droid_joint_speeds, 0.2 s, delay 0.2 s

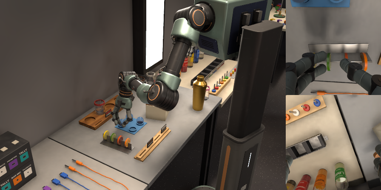R joints 23 16 93 16 -115 -89, 517 -327 244, 0 0 -100, 0 100 0, 126, tips 0 -75 146, 12 74 147, -12 74 147. L joints -23 37 111 22 -88 31, 304 429 109, -1 21 -98, -96 -29 -5, 20, tips 0 19 145, 12 -18 147, -12 -18 147. Torso joints 943. Base. Camera -772 1127 970, 69 -54 -48, -61 -79 0

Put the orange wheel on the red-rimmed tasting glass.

[0.01, 0.00, -0.01, 0.00, 0.00, 0.00, 0.00, 0.000, 0.000, 0.000, 0.000, 0.000, 0.000, 0.000, 0.000, 0.000, -0.42, 0.17, 0.16, -0.09, 0.23, 0.40, 0.84, 0.000, 0.000, 0.000, 0.000, 0.000, 0.000, 0.000, 0.000, 0.000, 0.000, 0.000, 0.000, 0.00]
